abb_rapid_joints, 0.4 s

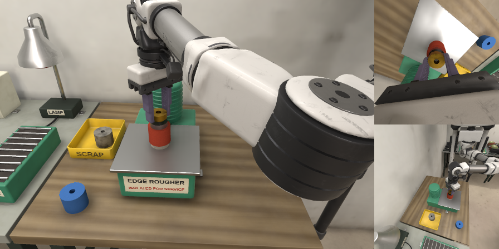R joints -44 93 79 108 84 99 161, 705 -81 189, 0 0 -100, 72 70 0, 36. Torso joints 646. Base. Camera 636 405 480, 0 -84 -55, -100 -1 2
MoveAbsJ [-44.1,93.1,79.5,108.0,83.6,98.9,161.2], vmax, fine, tool0;
g_MoveTo 36.5;
Set_torso [645.9];
Set_base [0.0,0.0,0.0];

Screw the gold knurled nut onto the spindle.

MoveAbsJ [-44.2,93.2,79.8,108.3,84.0,98.9,160.9], vmax, fine, tool0;
g_MoveTo 48.5;
Set_base [-0.1,0.1,0.0];
